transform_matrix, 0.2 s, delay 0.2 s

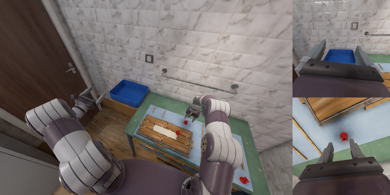R 564 -256 103, 1 -1 -100, 42 91 -1, 52. L 444 434 398, 98 -16 7, -14 -97 -21, 94. Base. Camera 25 24 826, 70 13 -70, 19 -98 0
right matrix: -0.905 0.424 0.013 0.564 0.424 0.906 -0.013 -0.256 -0.017 -0.007 -1.000 0.103; gripper: 0.052
left matrix: -0.102 -0.141 0.985 0.444 -0.192 -0.969 -0.159 0.434 0.976 -0.205 0.072 0.398; gripper: 0.094
base: 0.000 0.000 0.000

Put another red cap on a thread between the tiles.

right matrix: -0.905 0.424 0.014 0.563 0.424 0.905 -0.008 -0.260 -0.016 -0.001 -1.000 0.103
left matrix: -0.102 -0.140 0.985 0.442 -0.195 -0.968 -0.158 0.429 0.975 -0.209 0.072 0.401
base: 0.000 -0.001 0.000
